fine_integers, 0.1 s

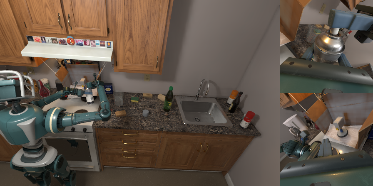R 525 -279 1291, 55 74 -39, 75 -64 -15, 0. L 502 -307 1208, 38 -88 -28, -80 -47 37, 66. Base. Camera -702 -744 2058, 83 -3 -56, 1 -100 6
52519,-27899,129063,-20676,-8298,-12625,0,50227,-30710,120836,18630,-7514,10704,6638,0,0,0

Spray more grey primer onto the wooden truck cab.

52267,-27928,128366,-20828,-8371,-12352,0,50413,-30550,121601,18551,-7461,10759,5648,2,2,0
